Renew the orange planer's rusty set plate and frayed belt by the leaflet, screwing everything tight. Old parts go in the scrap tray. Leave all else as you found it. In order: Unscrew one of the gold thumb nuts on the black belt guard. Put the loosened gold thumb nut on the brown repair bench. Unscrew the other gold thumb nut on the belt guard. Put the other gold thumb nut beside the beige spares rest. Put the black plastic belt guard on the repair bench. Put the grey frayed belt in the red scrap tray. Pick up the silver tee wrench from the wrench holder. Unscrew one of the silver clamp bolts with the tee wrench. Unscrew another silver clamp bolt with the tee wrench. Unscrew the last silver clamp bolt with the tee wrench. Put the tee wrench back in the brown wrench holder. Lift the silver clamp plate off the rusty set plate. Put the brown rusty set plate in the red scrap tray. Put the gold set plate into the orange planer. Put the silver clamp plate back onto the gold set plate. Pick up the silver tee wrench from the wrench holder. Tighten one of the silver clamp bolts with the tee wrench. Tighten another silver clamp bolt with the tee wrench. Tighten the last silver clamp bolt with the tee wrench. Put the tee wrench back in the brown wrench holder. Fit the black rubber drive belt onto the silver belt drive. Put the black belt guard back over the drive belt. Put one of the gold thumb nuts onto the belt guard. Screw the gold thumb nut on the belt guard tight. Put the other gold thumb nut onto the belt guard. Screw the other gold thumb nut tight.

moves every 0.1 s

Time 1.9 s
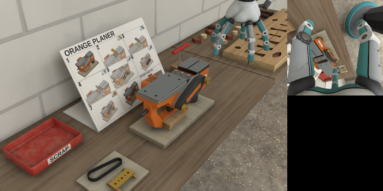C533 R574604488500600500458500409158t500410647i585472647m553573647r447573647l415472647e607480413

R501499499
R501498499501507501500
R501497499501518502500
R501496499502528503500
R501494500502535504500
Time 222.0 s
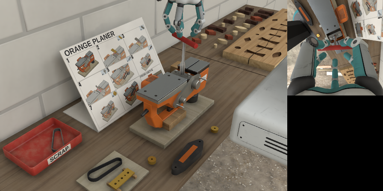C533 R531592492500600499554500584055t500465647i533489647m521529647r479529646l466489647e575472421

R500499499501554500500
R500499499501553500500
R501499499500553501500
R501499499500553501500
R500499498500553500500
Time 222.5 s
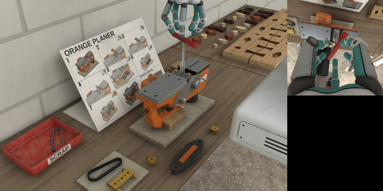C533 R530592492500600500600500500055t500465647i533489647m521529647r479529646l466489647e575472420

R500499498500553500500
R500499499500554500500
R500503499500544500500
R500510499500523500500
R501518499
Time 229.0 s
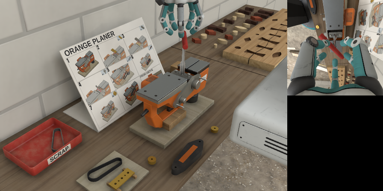C533 R529592493509600499521499598055t500465647i534489647m521529647r479529646l466489647e572474423

R501499499504552498500
R501500500505551498500
R501500500505551498500
R501500499505551498500
R501499500505551498500
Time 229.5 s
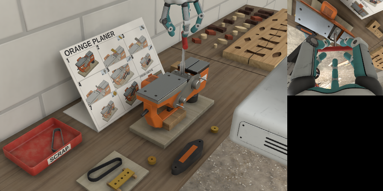C533 R529592493511599498592491539055t500465647i534489647m521529647r479529646l466489647e571474424

R500499500506551498500
R501506500505538499500
R503516499502518500500
R505526499
R506532499500500500500
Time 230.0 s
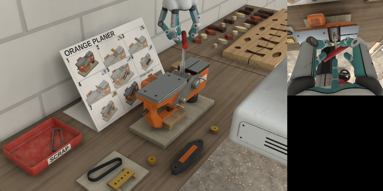C533 R529597493512599498598488486055t500465647i534489647m521529647r479529646l466489647e569476427

R507532499
R507527499
R505517499
hold
R501500499
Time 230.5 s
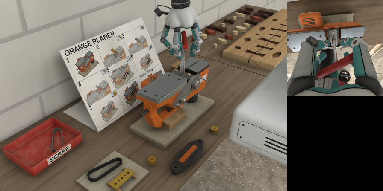C533 R532611493512599498598488486055t500465647i534489647m521529647r479529646l466489647e566479432

hold
Ri499500500m500499500
Rt500504500i496501500m497496500r502498500l503501500
Rt500505500i495502500m497495500r503497500l505502500
Rt500505500i495502500m497495500r503497500
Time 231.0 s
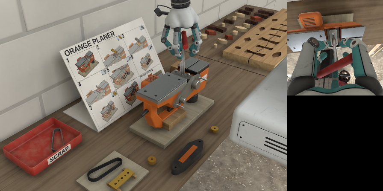C533 R531610492512599498598488486048t500469647i530490647m518525647r481527646l469490647e566479432

Rt500505500i495502500m497495500r502497500l505502500
Rt500505500i495502500m496495500r502496500l505502500
Rt500505500i495502500m496495500r502496501l505502500
Rt500505500i494502500m496495500r503497501l505502500
Rt500505500i494501500m496495500r503496500l505501500
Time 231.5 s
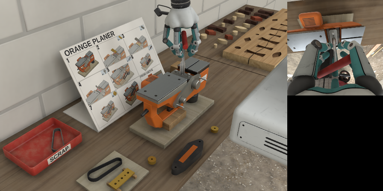C533 R531610492512599498598488486034t500476647i523493647m513518647r484522647l476493647e566479432

Rt500505500i494502500m496495500r504495500l505501500
Rt500505500i494502500m496495500r504495500l505501500
Rt500505500i494502500m496495500r503495500l505502500
Rt500505500i494502499m496495499r504495499l505502500
Rt500505500i494502499m496494499r504495499l505502500
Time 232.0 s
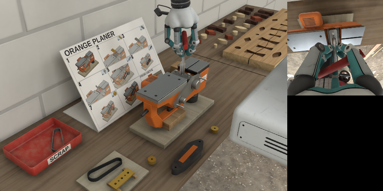C533 R531610492512599498598488486016t500484647i514495647m508511647r489515647l483495647e566479432

Rt500505500i494502500m496495500r503495500l506502500
Rt500505500i495502500m497495500r503496500l506502500
Rt500505500i494502500m496494502r503496500l506502500
Rt500506500i492503501r504495500l501500499
Rt500502500m499497497
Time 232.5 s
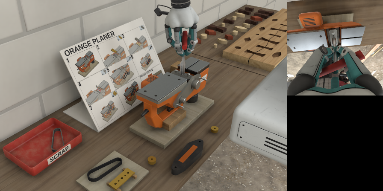C533 R531610493512599498598488486008t500489648i510497651m506509652r492511648l488496648e566479432

Rt500506496i488504496m492488493r504494496l509503495
Rt500514491i479507483m485478485r511485487l521507488
Rt500522485i470510473m480470476r517477478l530510479
Rt500523485i468510470m478468472r518476477l531510477
Rt500522485i469510473l530510477
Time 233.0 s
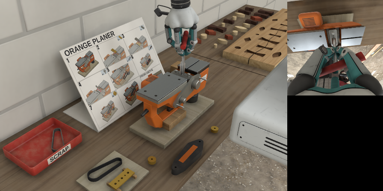C533 R532611493512599498598488486004t500490647i509498648m504508651r494509647l490496647e566479432

Ri469509474l529510478
Rm479467471
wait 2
R501498499500488500500
R501498499500469500500
R501499499500455500500
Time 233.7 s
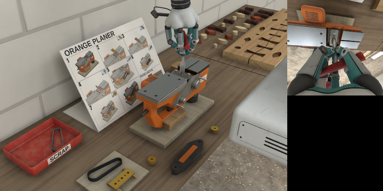C533 R532610493512599502598488516004t500491647i508497648m504508651r494509647l490496647e566479431

R501499498500448500500
R501499498500447500500i470509476l529511478
R502499498500448500500
R502499499500449501500
R502499499500452500500m478467470
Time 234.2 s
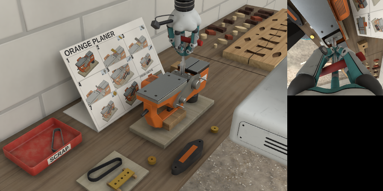C533 R532611492506599511552488585004t500491647i508498648m504508651r494509647l490497647e569476427

R502499499500454500500
R502499500500456500500
R503499500500457500500
R502499500500458500500
R502499500500459500500
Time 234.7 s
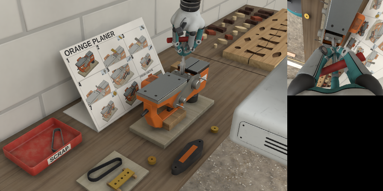C533 R532610492496599512474487596004t500491647i508498648m504508651r494509647l490497647e572475425

R502499500500459500500
R502499500500463500500
R502499500500469500500
R502499500500474499500i471508476m478466469l528512478
R501498500500476499500
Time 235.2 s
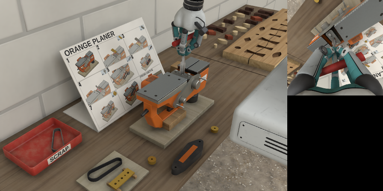C533 R532610492490599507420488559004t500491647i508498648m504508651r493509647l490497647e573475426

R501498500500477500500
R502498500500477500500
R502498500500477500500
R501498500501476500500
R501498500501476500500i471507477m477466468
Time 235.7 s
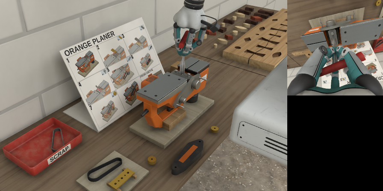C533 R532610492488599502403488519004t500491647i508498648m504508651r494509647l490497647e573475428

R501498500500477500500
R501498501500477500500
R501498501500477500500
R501498500500477500500
R501499499500476500500
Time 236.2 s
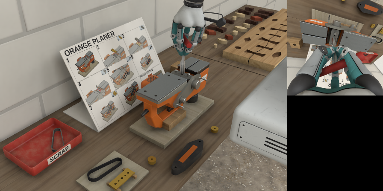C533 R532610493488599497404488477004t500490647i508498648m504508651r494509647l490497647e573476430

R501499500501476500500
R501499500501477500500
R501499500500477500500i472507478m477465467
R501498500500477500500
R501498500500482500500
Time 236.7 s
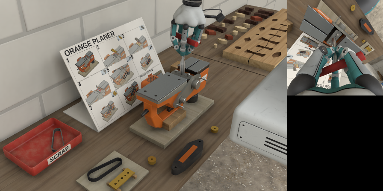C533 R532610493490599492422488439004t500490647i509498648m504508651r494509646l490497647e572477432

hold
R501499499500498500500
hold
hold
R501492500
R501485500500501500500i472507479m476465466r516476477l527511479
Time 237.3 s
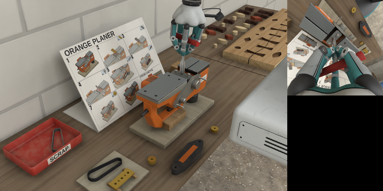C533 R532609493491599491425488436004t500490647i509498648m504508651r494509646l490497647e572477432

R500478500500508500500
R500477500499517498500
R499483500498531496500
R498493501497543494500
R498499502497548494500
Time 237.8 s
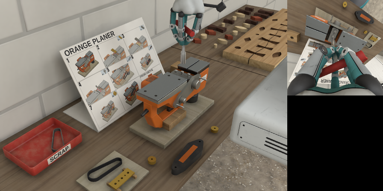C533 R531601493493599493404491473004t500490647i508498648m504508651r494509646l490497647e574475427

R499500501498549494500
R499499501498549494500i473506480m476464465r516476478
R499499501499550495500
R498499501499550495500
R498499501499549495500
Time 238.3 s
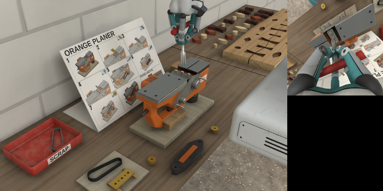C533 R530601494498600494420502560004t500490647i508498648m504508651r494509646l490497647e572476428

R498499501500549494500
R499499501501550495500
R499499501502550495500
R498499501502550495500
R498499501502550495500
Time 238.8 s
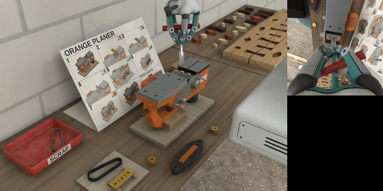C533 R529601495503600496499504600004t500490647i508498648m504508651r494509646l490497647e570477429

R499499501502550496500
R499499501503550496500i474506481m476464464l527512479
R498499501504549496500
R498499501505549496500
R498499501505550496500
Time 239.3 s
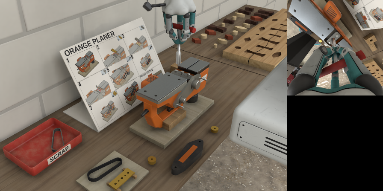C533 R528602496507600497573497568003t500490647i509497648m504508651r494509646l490497647e568478430

R499499501505550496500
R499499501505547496500
R499499501505539497500
R499499501504529498500m475463463
R500499500502515499500
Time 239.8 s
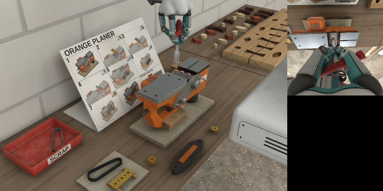C533 R527602497512599498599488489003t500490647i509497648m504508651r494509646l490497647e566479431

hold
hold
R501504500501499500500
R501510500i475505482r517477478
R501515500501499499500
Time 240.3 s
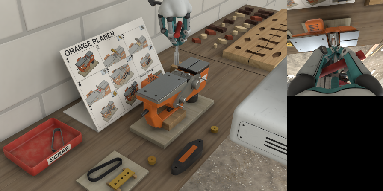C533 R526604497512599499598488486003t500490647i509497648m504508651r494509646l490497647e565479431

R500516500502498499500
R500512500
R501507500
R502505499500500500500
R502505499
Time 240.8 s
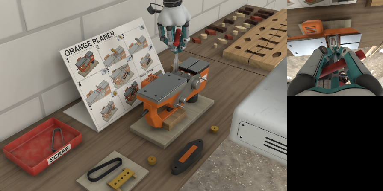C533 R526611497513599501598487487003t500490647i509497648m504507651r494509646l490497647e563482434

hold
hold
hold
R500498499500482500500i475505483m475463462r516477478l527511480
R500498499500463500500
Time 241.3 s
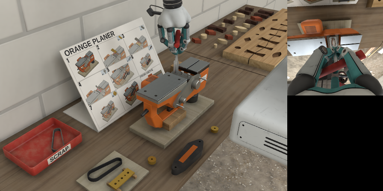C533 R526611497513599502599487497003t500490647i509497648m504507651r494509646l490497647e563482434

R501498498500452500500
R501498497500449500500
R501499497501449500500
R502499498500450501500
R502498498500453500500
